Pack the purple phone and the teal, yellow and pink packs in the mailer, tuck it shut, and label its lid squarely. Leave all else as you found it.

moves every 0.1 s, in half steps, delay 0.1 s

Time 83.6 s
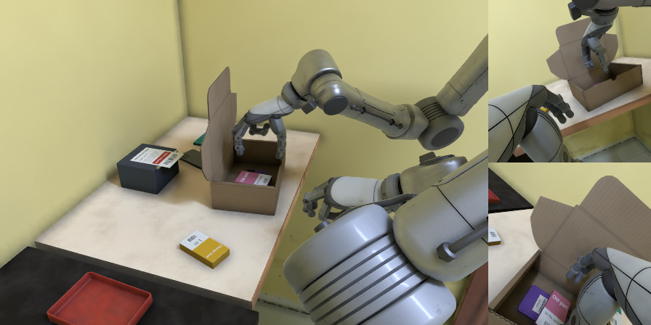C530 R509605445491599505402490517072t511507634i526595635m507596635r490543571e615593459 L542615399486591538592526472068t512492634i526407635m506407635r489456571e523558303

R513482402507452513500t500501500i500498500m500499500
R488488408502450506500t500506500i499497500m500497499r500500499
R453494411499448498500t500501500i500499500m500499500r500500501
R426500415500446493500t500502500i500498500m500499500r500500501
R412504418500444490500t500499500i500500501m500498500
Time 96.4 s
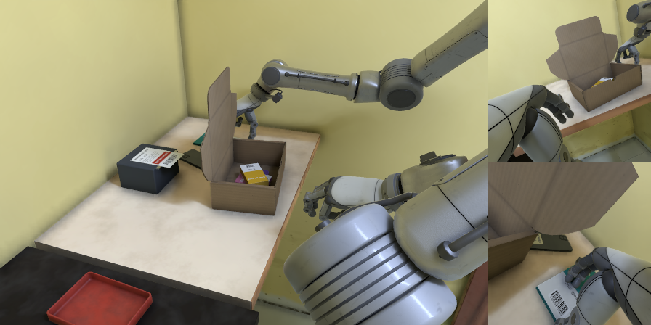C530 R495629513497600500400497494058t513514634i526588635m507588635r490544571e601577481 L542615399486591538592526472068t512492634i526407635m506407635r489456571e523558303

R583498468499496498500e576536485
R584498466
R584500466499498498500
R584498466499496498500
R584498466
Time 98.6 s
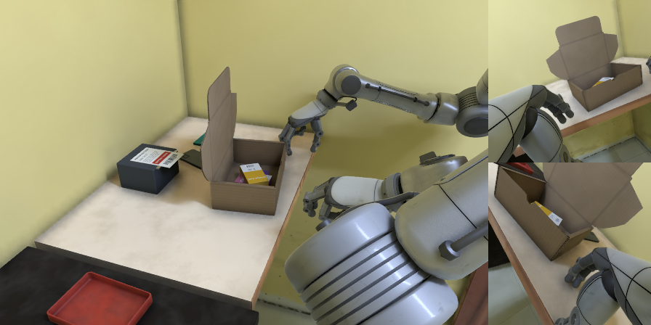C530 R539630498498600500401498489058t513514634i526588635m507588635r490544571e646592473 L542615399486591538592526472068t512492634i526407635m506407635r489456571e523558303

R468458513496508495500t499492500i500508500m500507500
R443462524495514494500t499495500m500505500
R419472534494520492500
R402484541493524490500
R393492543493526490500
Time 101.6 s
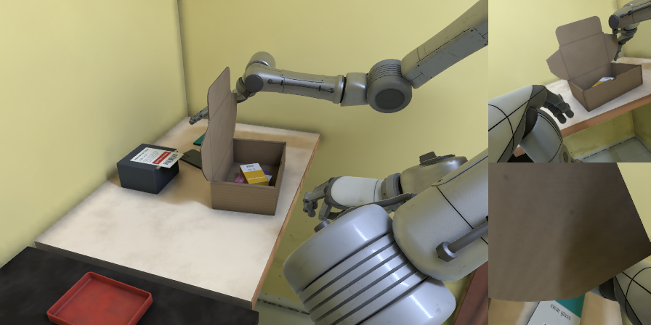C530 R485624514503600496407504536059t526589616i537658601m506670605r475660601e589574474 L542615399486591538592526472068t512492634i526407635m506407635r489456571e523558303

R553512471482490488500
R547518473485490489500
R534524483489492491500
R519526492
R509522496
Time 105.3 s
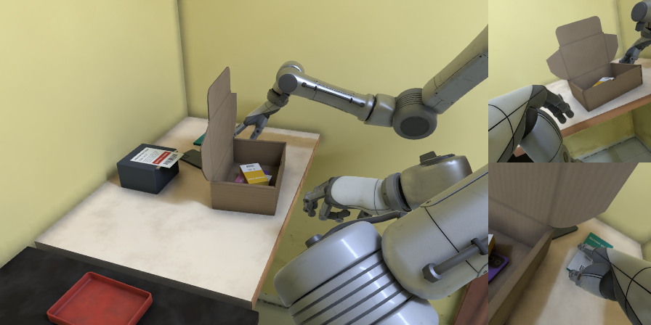C530 R509632503512597480405517527059t526588616i537658601m506669606r475660601e607593473 L542615399486591538592526472068t512492634i526407635m506407635r489456571e521563304

R502498499m500502495
Rm501499502
Rm501497506
hold
hold
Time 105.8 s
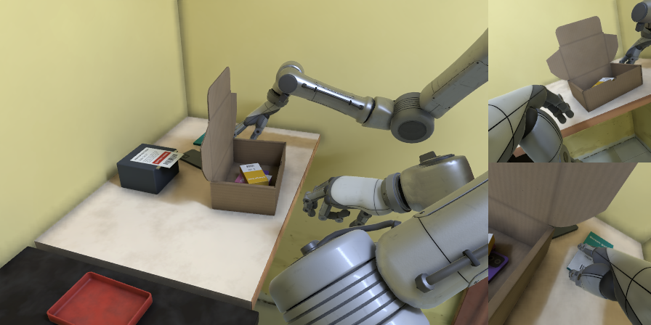C530 R510632503512597480405518527060t526588616i537658601m506671603r475660601e606595474 L542615399486591538592526472068t512492634i526407635m506407635r489456571e520565304

R491490504500496500500
R478482514499494498500
R458482528498490497500
R440488540498486497500
R429490546499484498500
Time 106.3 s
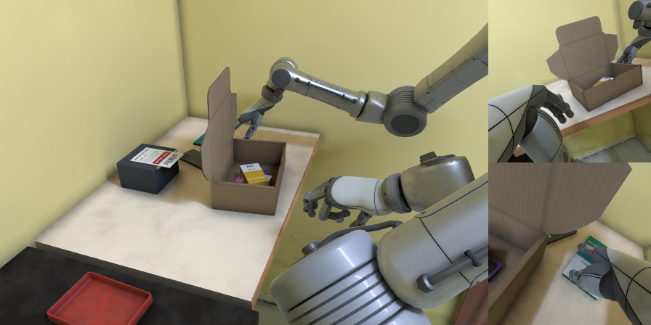C530 R505630506515597479404519522059t526588616i537658601m506670605r475660601e600590477 L542615399486591538592526472068t512492634i526407635m506407635r489456571e520565304

R429494546499484498500
R439496542500484497500
R452498532502488499500
R471504518501494502500
R492510506
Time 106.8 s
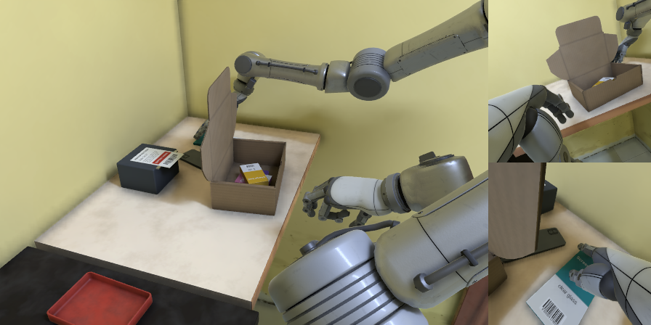C530 R486629518521596480403523507059t526588616i537658601m506670605r475660601e574564483 L542615399486591538592526472068t512492634i526407635m506407635r489456571e520565304

R503512500
R506508498
R514502492
R525500487
R534498485500498500500
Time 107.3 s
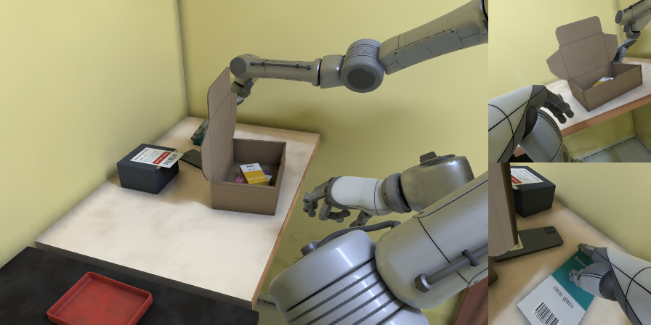C530 R487632518520596480403522507059t526588616i537658601m506670605r475660601e575565483 L542615399486591538592526472068t512492634i526407635m506407635r489456571e520565304

R538498485
R537498486
R532498487
R520498490
R509498496
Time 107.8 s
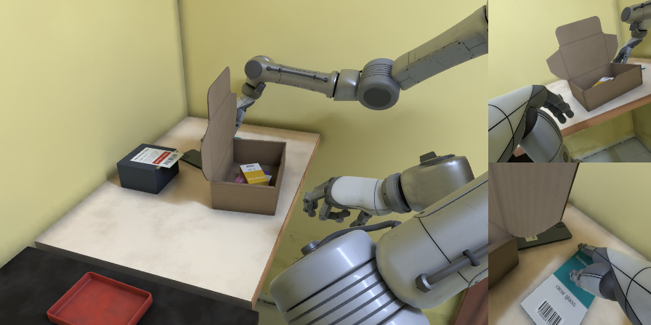C530 R496632515520596480403522506059t526589616i537658601m506670605r475660601e587577483 L542615399486591538592526472068t512492634i526407635m506407635r489456571e520565304

hold
hold
R522498489
R543498481500498500500t500499500
R561498476
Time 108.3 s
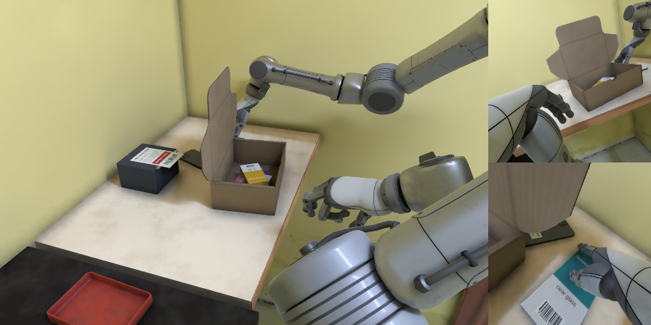C530 R500632513520596480403522506059t526589616i537658601m506670605r475660601e592581483 L542615399486591538592526472068t512492634i526407635m506407635r489456571e520565304

R570498474
R572498473
R571498471499498498500
R569498470
R571500471499498498500
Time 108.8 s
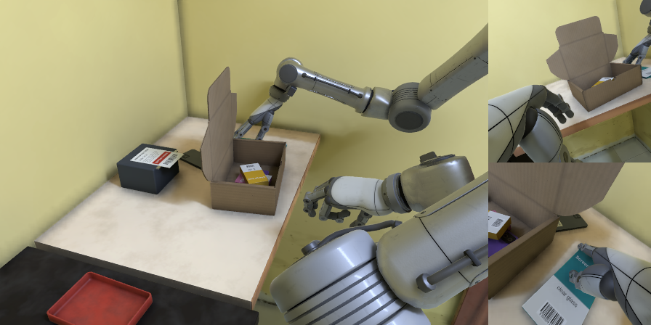C530 R517632507520596481402521505060t526588616i537658601m506670605r475660601e607591481 L542615399486591538592526472068t512492634i526407635m506407635r489456571e520565304

R571500471499498498500
R572498470499498498500
R571498471499498498500e555526480
R571498471
R566500472499498498500
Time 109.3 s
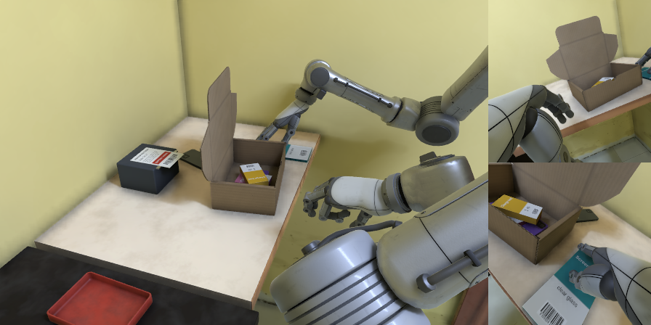C530 R537632500520596482402521504060t526588616i537658601m506670605r475660600e628601476 L542615399486591538592526472068t512492634i526407635m506407635r489456571e520565304

R560500477
R548498481
R536498484
R529500486499498498500
R526500489
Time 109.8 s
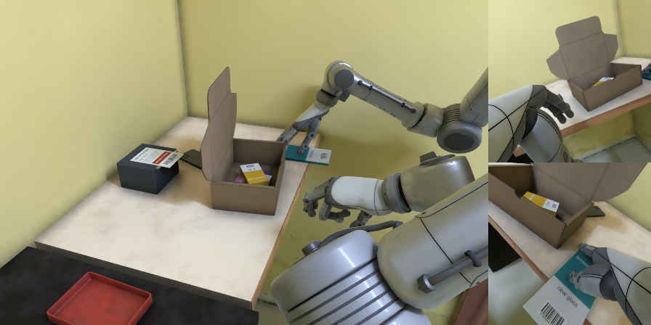C530 R549632496521596482402522503060t526588616i537658601m506670605r475660600e639603473 L542615399486591538592526472068t512492634i526407635m506407635r489456571e520565304

R517498493
hold
hold
R502500499
hold
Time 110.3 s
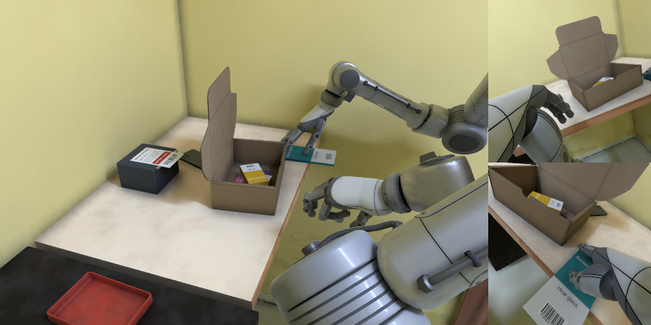C530 R551632495521596481402522502060t526588616i537658601m506670605r475660600e641603473 L542615399486591538592526472068t512492634i526407635m506407635r489456571e520565304

hold
R502494499 L502494499
R502480499e493484497 L502480499e498482501
R502464499e493466497 L502464499e500464500
R500454497e496456501 L502454499e500454500
R502454496e497456502 L503456498e500456500
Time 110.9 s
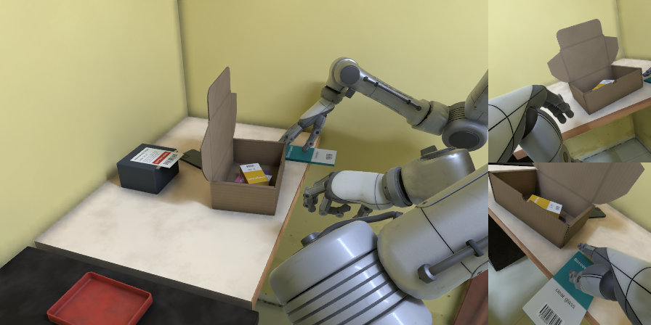C530 R551628495521596481402522502060t526588616i537658601m506670605r475660601e641600472 L542611399486591538592526472068t512492634i526407635m506407635r489456571e520562304

R502462499e497460500 L502464496e500460500
R502478499e497474500 L500480497e500474500
hold
hold
hold
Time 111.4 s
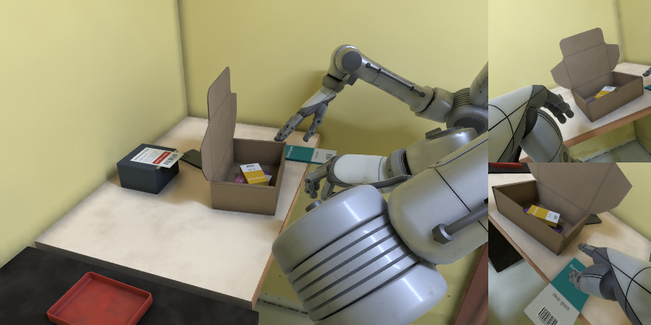C530 R551621495521596481403522502060t526588616i537658601m506670605r475660601e641592472 L542604399486591538592526472068t512492634i526407635m506407635r489456571e520554304

hold
hold
R502498499t499496504i499497504m500499502
Rt494473515i496486515m500490511r501486515
Rt488439521i492475524m500470524r506437530 L502498499
Rt486420514i491467525m501454526r512397504
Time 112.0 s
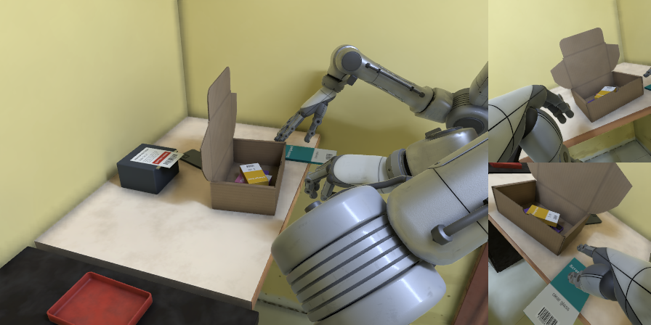C530 R551621495521596481403522502068t523571627i534648612m506662614r476650612e641592473 L542604399486591538592526472068t512492634i526407635m506407635r489456571e520554304

Rt489433502i493469518m501457516r512408456
Rt494460495r507452447
Rm500490501
Ri500501500
Rt500501500i500503499r500501494
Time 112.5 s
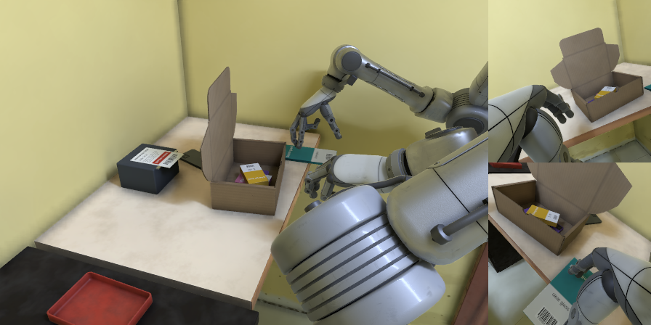C530 R551621495521596481402522502103t509492634i525609636m507613635r490543577e641592473 L542604399486591538592526472068t512492634i526407635m506407635r489456571e520554304

R502496499501512502500t500503500i500500499m500496500
R502494499502526503500t500505501i500501500m500498500
R503492498504542505500t500501500i500504499m499500500
R503488498506556508500i500502499m500498500
R502488496507564507500t500502500i500502499m500498500
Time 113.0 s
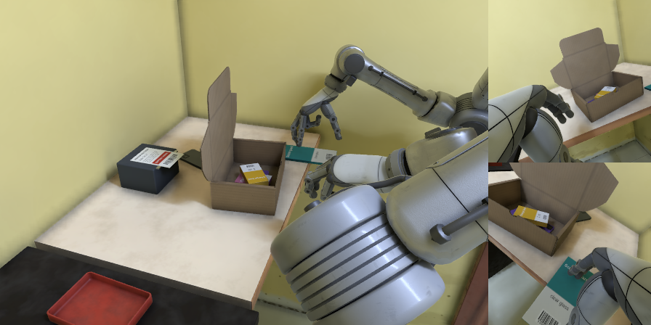C530 R551620495516597479404520520099t509495634i525609636m507611635r490544572e642595467 L542604399486591538592526472068t512492634i526407635m506407635r489456571e520554304

R504490495509564506500t500499500m501500500
R503492498508564504500t500499500i500499500m500499500e497512451
R504494502507566503500e503504480
R505494504507566500500e506500501
R506496501507566500500e496500501
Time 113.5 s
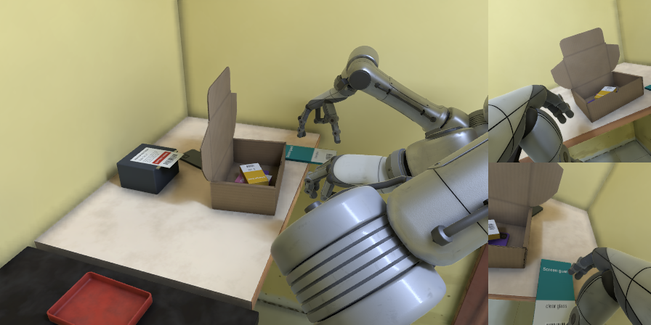C530 R551618495498598481432513572098t509494634i525609635m507609635r490544572e643599453 L542604399486591538592526472068t512492634i526407635m506407635r489456571e520554304

R506496498507564500500e485500496
R505494494507564500500e477500499
R503494490510564500500e470500499
R503498488510564497500e460500499
R502506489510562497500e449500485
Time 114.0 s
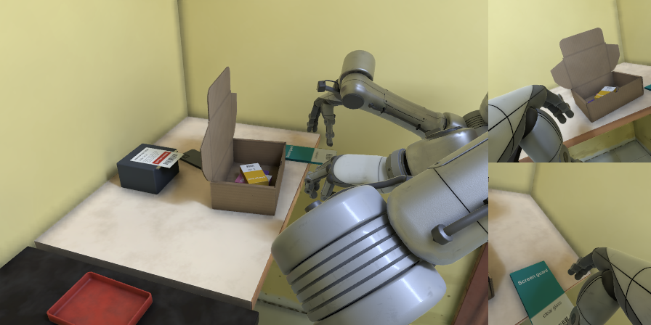C530 R552617495489599494491505599098t509494634i525608636m507608635r490544572e638599452 L542604399486591538592526472068t512492634i526407635m506407635r489456571e520554304

R502514489509558496500e446502470
R501524492505542496500
R501534494503524498500
R503526498502510499500
hold
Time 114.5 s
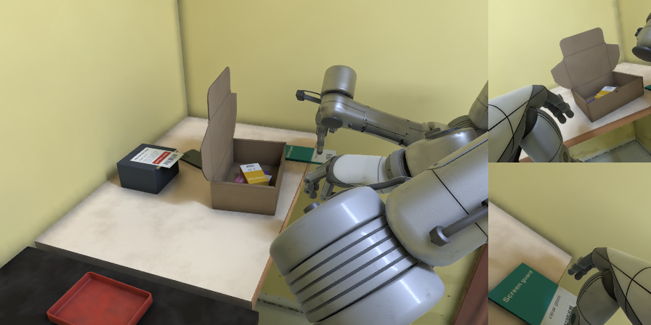C530 R552623494490599504529499596098t509494634i525608636m507608635r490544572e630600446 L542604399486591538592526472068t512492634i526407635m506407635r489456571e520554304

hold
R502500499
hold
hold
R500512500
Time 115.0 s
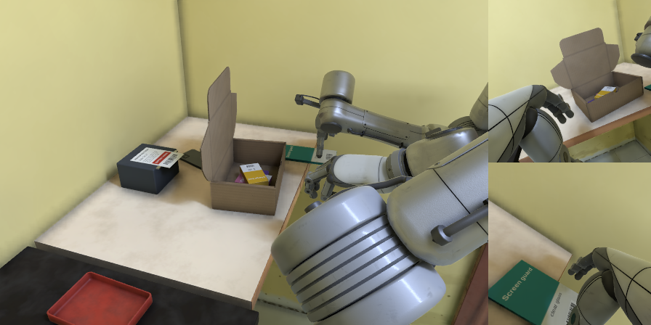C530 R552623494490599504530499595098t509494634i525608636m507608635r490544572e631600446 L542604399486591538592526472068t512492634i526407635m506407635r489456571e520554304

R500528500
R501532502
R501528502
R502524499
R502522499
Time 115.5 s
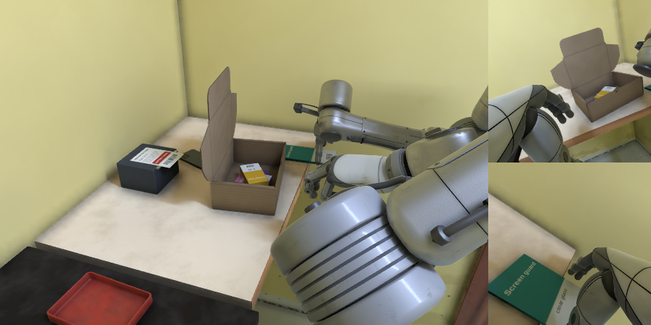C530 R552630494490599504530499596098t509494634i525608636m507608635r490544572e632600444 L542604399486591538592526472068t512492634i526407635m506407635r489456571e520554304

hold
hold
hold
R502500499t500503500i500497500m500497500
Rt501504500i500495500m500495500
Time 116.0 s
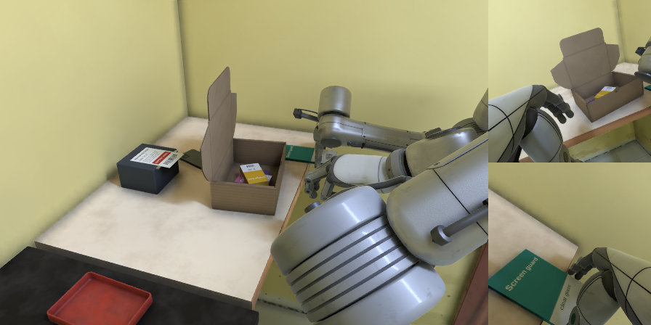C530 R552633494490599504530499596098t509494634i525608636m507608635r490544572e632600444 L542604399486591538592526472068t512492634i526407635m506407635r489456571e520554304

Rt501504500m500495500
Rt501504500i501496500m500495500
Rt501504500i501496500m500495500
Rt501504500i500496500m500495500
Rt500501500i500496500m500495500
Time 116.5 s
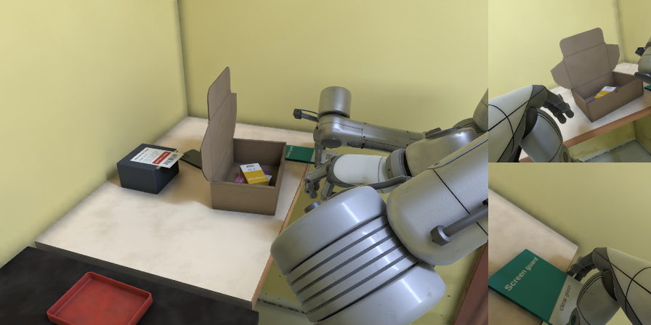C530 R551633494490599504530499596083t510501634i526601636m507600635r490544572e632600444 L542604399486591538592526472068t512492634i526407635m506407635r489456571e520554304

Rt500501500i499500500m500499500
Rt500507501i500499500m500499500r500500499
Rt501512501i500497501m500497500r500500497
Rt500512501i500495501m500495500
Rt500510500r500500497
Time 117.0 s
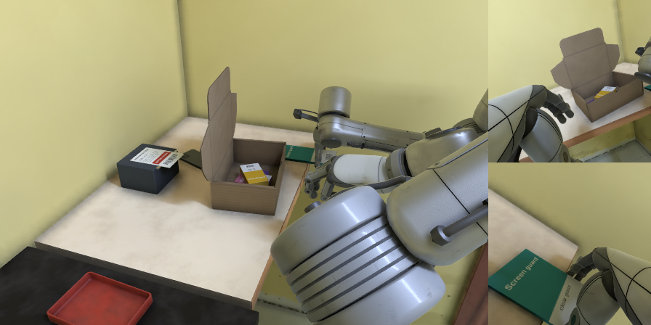C530 R551633494490599504530499596081t511503634i526600636m507600635r490544569e632600444 L542604399486591538592526472068t512492634i526407635m506407635r489456571e520554304

Rt500510500i499494500r500500497
Rt500510500r500500497
Rt500510500r500500497
Rt500510501m500494500r500500497
Rt500510501r500501497
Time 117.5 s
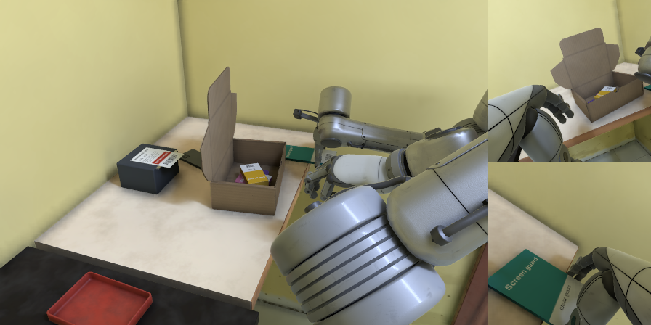C530 R551633494490599504530499596080t511503634i525599636m507599636r490544564e632600444 L542604399486591538592526472068t512492634i526407635m506407635r489456571e520554304

Rt500510501r500501497
Rt500511500i500496500m500495499
Rt500511500r499501498
Rt500511500
Rt500510501m500495500r500502499
Rt500510501
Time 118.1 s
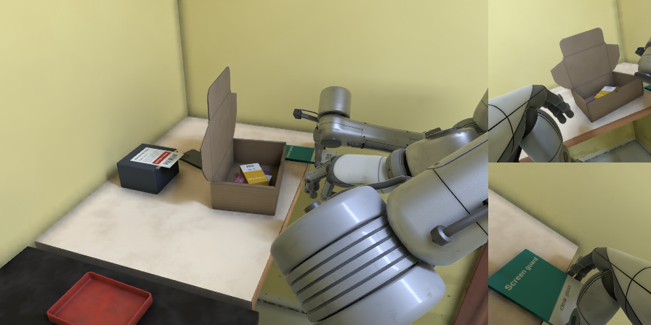C530 R551633494490599504530499596080t511503634i526599635m507599635r489546560e632600444 L542604399486591538592526472068t512492634i526407635m506407635r489456571e520554304

R503496500t500510501
R503494500t500510500
R502490499t500510500
R502488499t500510500
R502486499t500510501
